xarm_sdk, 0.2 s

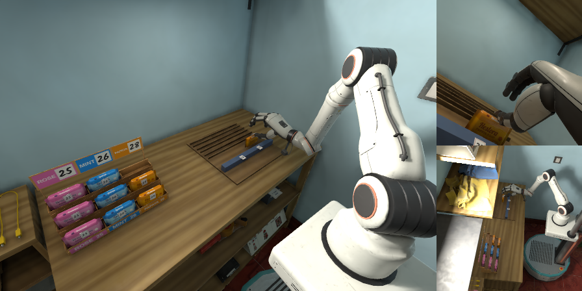R 696 -252 935, 80 10 -59, 59 8 80, 40, tips 21 34 177, 33 94 178, 9 95 178, -14 57 93, -31 55 85. Base. Camera 56 459 1493, 65 -48 -59, -57 -82 4
arm.set_servo_cartesian([696.2, -252.3, 935.0, 126.5, 0.5, 97.6])
arm.set_gripper_position(249)
arm.move_thumb(21.3, 33.7, 176.9)
arm.move_index(33.3, 94.5, 177.5)
arm.move_middle(8.7, 95.3, 178.2)
arm.move_ring(-13.9, 56.6, 93.4)
arm.move_little(-30.5, 55.2, 84.9)
base.move(0.0, 0.0, 0.0)

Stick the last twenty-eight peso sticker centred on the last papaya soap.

arm.set_servo_cartesian([695.5, -252.0, 921.6, 130.4, 0.6, 97.6])
arm.set_gripper_position(228)
arm.move_thumb(21.3, 37.7, 176.9)
arm.move_index(33.3, 93.7, 177.6)
arm.move_middle(8.7, 95.6, 178.3)
arm.move_ring(-13.9, 56.5, 93.0)
arm.move_little(-30.2, 55.2, 85.1)
base.move(0.0, -0.1, 0.0)
